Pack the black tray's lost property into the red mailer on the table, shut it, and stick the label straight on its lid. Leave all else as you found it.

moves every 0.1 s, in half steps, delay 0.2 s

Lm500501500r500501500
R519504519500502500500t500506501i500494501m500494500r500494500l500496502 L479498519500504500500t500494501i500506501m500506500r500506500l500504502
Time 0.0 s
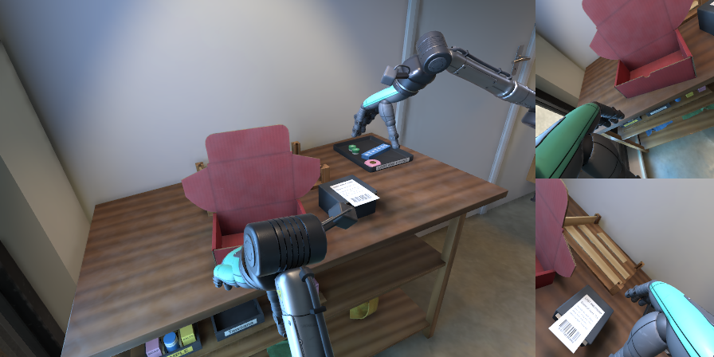C529 R561573421501600500444501583096t515488623i521606624m504606625r487607622l472604602e652560405 L489598328500600500556499417096t515512623i521394624m504394625r487393622l472396602e521603246

R549512550500504500500t500511501i500489501m500488500r500488500l500491504 L446494550500512500500t500489501i500511501m500512500r500512500l500509504
R568520571500504500500t500511501i500488501m500488500r500488500 L424492571500516500500t500488501i500512501m500512500r500512500
R573522576500506500500t500505500m500495500r500494500l500496502 L419492577502516500500t500487500i500512500m500512500r500512500l500504502
R574520574500506500500t500510501i500496500m500498500r500495500l501496502 L418492574502516502500t500488500i500511500m500512500r500512500l501506503e466472576
R574518572500506500500t500502500i500499500m500497500r500498500l501496502 L418492572502516502500t500488500i500510500m500512500r500512500l501511503
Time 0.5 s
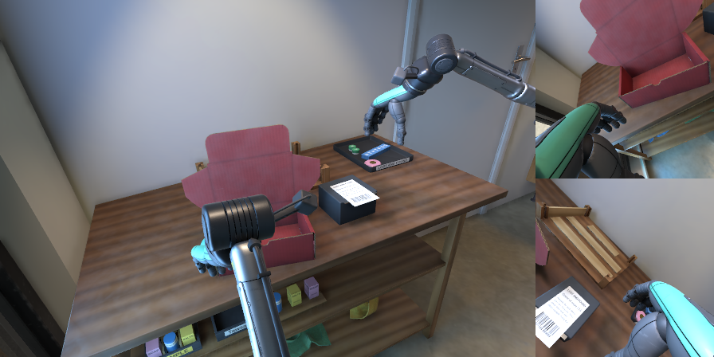C529 R572576432501600500447501585079t515499624i521593626m504594625r488594622l472596606e660562406 L477597339501600499548498412078t515500624i521407626m504407625r488406622l472404606e514596251

R572518572500506500500t500504500i500499500m500498500r500497500e561506495 L418494574502516502500t500488500i500511500m500512500r500512500l501515502
R572520574500506500500t501515500i500492501m500495500e557504495 L418494574504516503500t500497500i500501500m500501500r500505500l500509500
R574520574500506500500t500501500i500499500m500497500e552506492 L441494558504514503500t501486498i500507499m500503499r500504500l500506500
R572520574500506500500t500505500i500498500m500497500e546508491 L476496527t500499500i500505500m500504500r500503500l500502500
R572516572502506502500t499492499i500503499m499500500 Lt500498500l500503500
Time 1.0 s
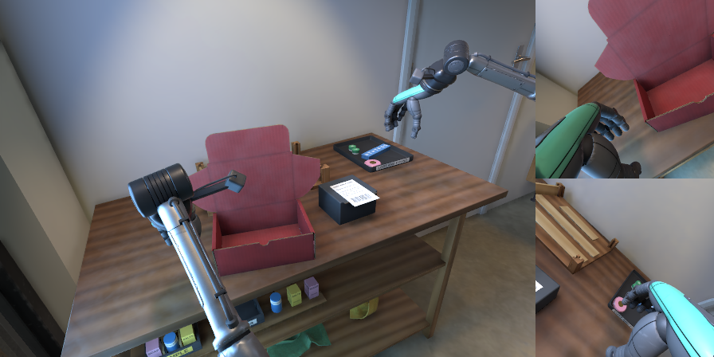C529 R592581452501600499451501587062t516511625i521587626m504590625r488590622l473592608e677565406 L456595359501600500534499406049t515485624i521420626m504420625r488422622l473419609e507587275

R574520570502506500500m500501500 Lt500497500i500502500m500501500
R572518572502506500500m500501500 L500498500t501484497i500507498m500502499
R572520574500506500500t500498500 Lt500501500i500499500m500501500
R572520574500506500500 Lt499506501i500498501
R572520572500506500500
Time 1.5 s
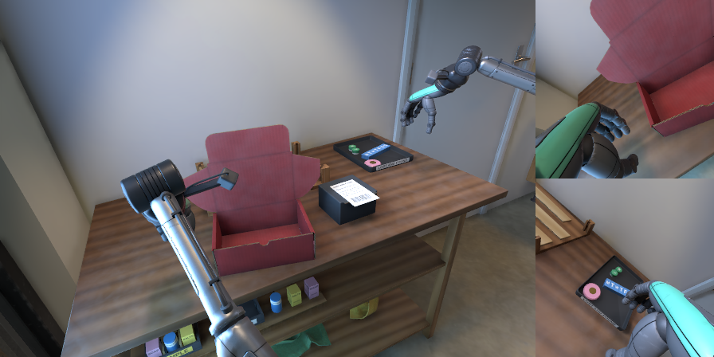C529 R612587472500600500456500590070t515504624i521589625m504590625r488590622l473592608e687567403 L454595361500600500533500405029t516472623i521430624m504425625r488425622l473423609e506585280

R553514551502504500500 Li500499500
R523506522
hold
hold
hold
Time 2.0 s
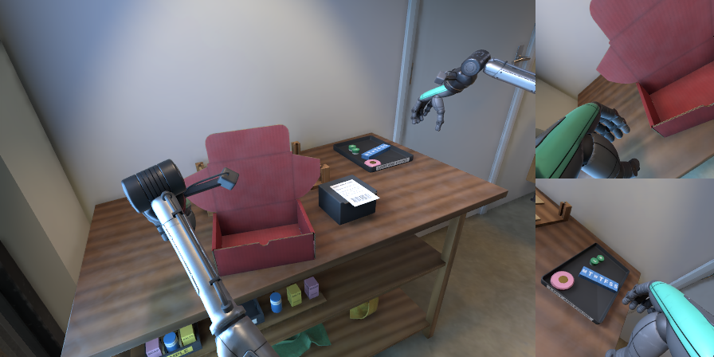C529 R625591485500600500459500591070t515504624i521590625m504590625r488590622l473592608e689567403 L454595361500600500533500405040t515480624i521426625m504426625r488425622l473423609e506585280

hold
hold
B504500502
B510501504
B517501507
B523501509
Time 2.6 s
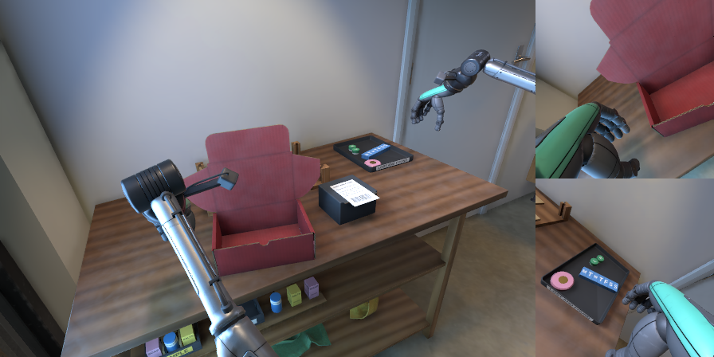C529 R624590485500600500459500591070t515504624i521590625m504590625r488590622l473592608e688567403 L454595361500600500533501406040t515480624i521426625m504426625r488425622l473423609e506585280

B528502511
B531502513
B533502514
B534502514
B533502513
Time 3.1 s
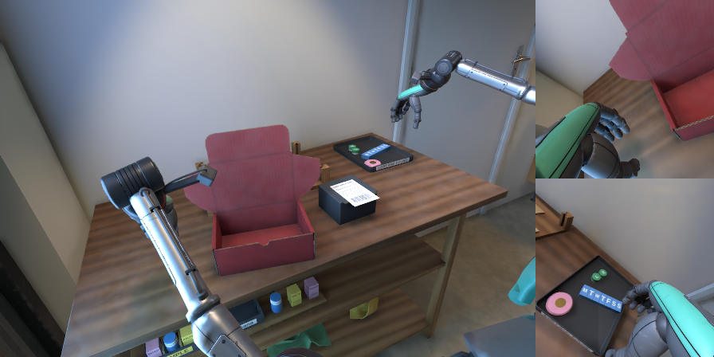C529 R609591495500600500456500590070t515504624i521590625m504590625r488590622l473592608e676567415 L443595365500600500536500407040t515480624i521426625m504426625r488425622l473423609e498585286

B531502512
R502498498 B527502511
B523502510
B517501508
B511500505
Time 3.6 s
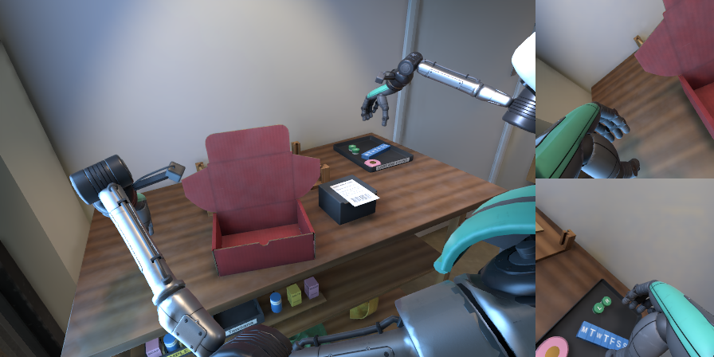C529 R589591507500600500452500588070t515504624i521590625m504590625r488590622l473592608e659567431 L430595369500600500540500408040t515480624i521426625m504426625r488425622l473423609e488585293

hold
hold
hold
hold
hold
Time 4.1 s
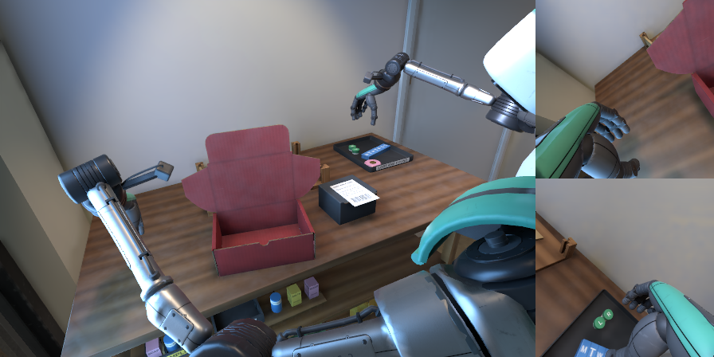C529 R581591511500600500450500587070t515504624i521590625m504590625r488590622l473592608e654567436 L425595370500600500542500409040t515480624i521426625m504426625r488425622l473423609e485585295

hold
hold
hold
R496516516504486499500t500503500i500497500m500497500r500497500l500495501
R487536530508472499500t500508500i500491500m500492500r500492500l500489501
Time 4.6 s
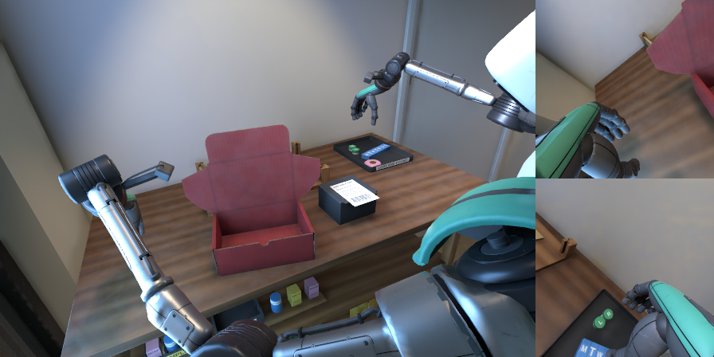C529 R581591511500600500450500587070t515504624i521590625m504590625r488590622l473592608e654567436 L425595370500600500542500409040t515480624i521426625m504426625r488425622l473423609e485585295

R484546538510468498500t500512500i500488500m500488500r500488500l500487501
R486546538510468498500t500511500i500489500m500489500r500489500l500496500
R486542536510466500500i500497500m500498500r500494500l500498500
R486542536510466500500t500499500i500499500m500498500r500499500
R486544536510468498500t500499500i500499500r500499500l500497500
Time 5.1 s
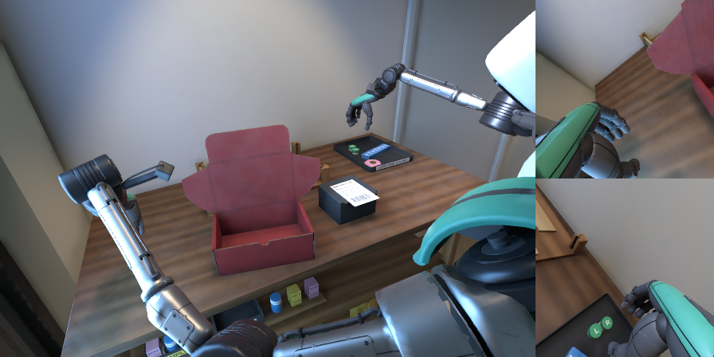C529 R578599519501600507432496573047t515515624i521578625m504578625r488578622l473579610e649570436 L425595370500600500542500409040t515480624i521426625m504426625r488425622l473423609e485585295

R487540534510470498500t501511498i500492499m500495499
R493524521508480499500t500502500i500498500m500498500l500499500
Rt500505500i500497500m500498500
Rt500496501i500503501m500501501
Rt500498500i500502500m500501500
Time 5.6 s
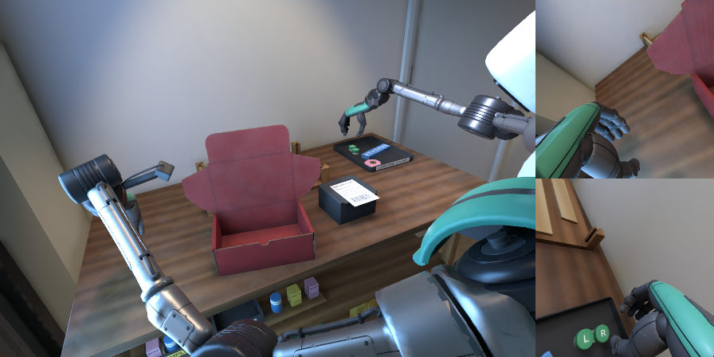C529 R575610528499599514414492551035t515522624i521572625m504574625r488576622l473577609e636571437 L424595370500600500542500409040t515480624i521426625m504426625r488425622l473423609e485585295

hold
hold
R502524500489500506500m500499500r500499500l500499500
R504546501480500511500
R502546498484500510500
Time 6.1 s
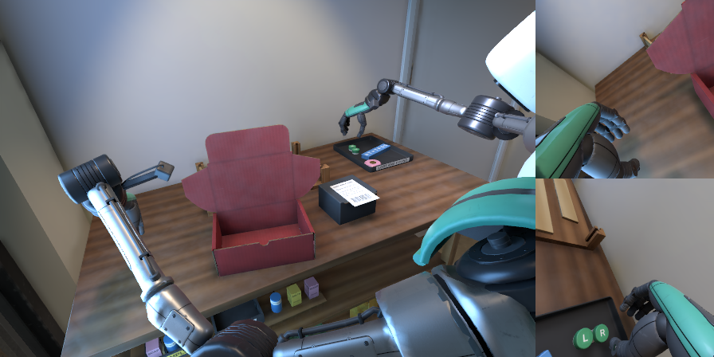C529 R575610528498599514414491551040t515519624i521575625m504575625r488576622l473577609e636571437 L425595370500600500542500409040t515480624i521426625m504426625r488425622l473423609e485585295

R500536498493500505500
R502528498
R502522498
R507518497
R509514495
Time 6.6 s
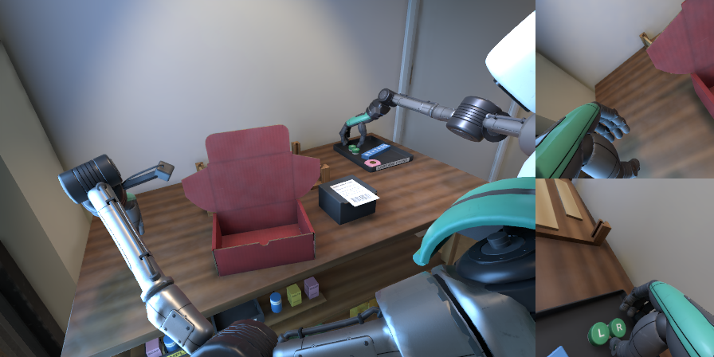C529 R576621527492600505415491552040t515519624i521575625m504574625r488575622l473577609e628571436 L425595370500600500542500409040t515480624i521426625m504426625r488425622l473423609e485585295

R511508494
R513504494
R509504495
Ri500499500
hold
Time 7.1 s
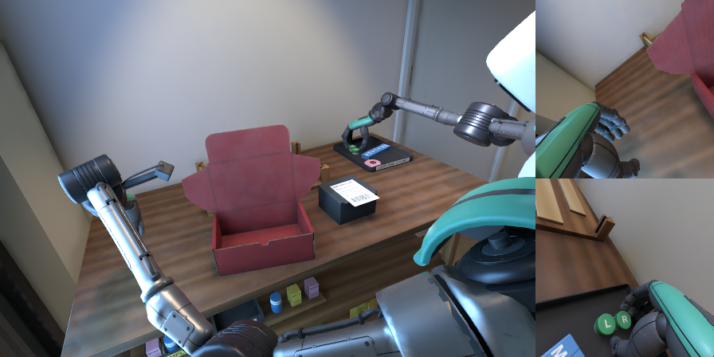C529 R578623526492600505415491552038t515521624i521575625m504574625r488575622l473577609e634575436 L425595370500600500542500409040t515480624i521426625m504426625r488425622l473423609e485585295

Rt500497501
hold
Rt500500501i500498500m500497500r500497500l500499500
Rt500506500i500492500m500492500r500491500l500493500
Rt500504500i500494500m500495500r500494500l500494500
